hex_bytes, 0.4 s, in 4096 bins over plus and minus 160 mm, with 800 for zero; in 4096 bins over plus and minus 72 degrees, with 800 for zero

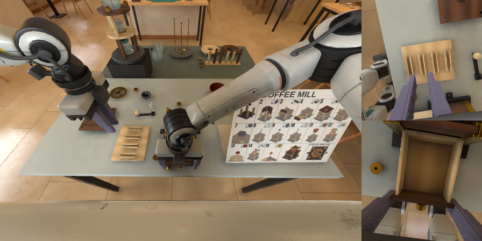R -4 492 143, 0 100 -4, 100 0 0, 105. L -231 360 237, 0 100 0, 1 0 100, 22. Base. Head 0 54. Camera 538, 0 81 58, 100 0 0

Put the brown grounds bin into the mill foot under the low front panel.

8387FE7F78007FC7FF414800800800800800800D3F800800800800800
